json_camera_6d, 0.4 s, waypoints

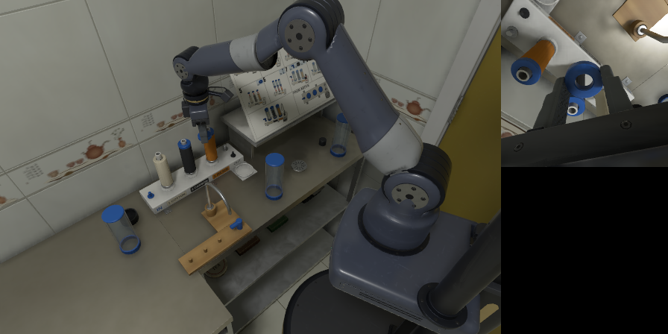R -138 -98 951, 4 70 71, 16 70 -70, 38. Base. Camera 1614, -3 -71 -71
{"arm": {"position": [-0.138, -0.098, 0.951], "rotation": [0.986, -0.144, 0.089, 0.165, 0.699, -0.696], "gripper": 0.038}, "base": [0.000, 0.000, 0.000]}

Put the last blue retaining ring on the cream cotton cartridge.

{"arm": {"position": [-0.282, -0.081, 0.928], "rotation": [0.986, -0.139, 0.094, 0.165, 0.699, -0.696], "gripper": 0.030}, "base": [0.000, 0.000, 0.000]}
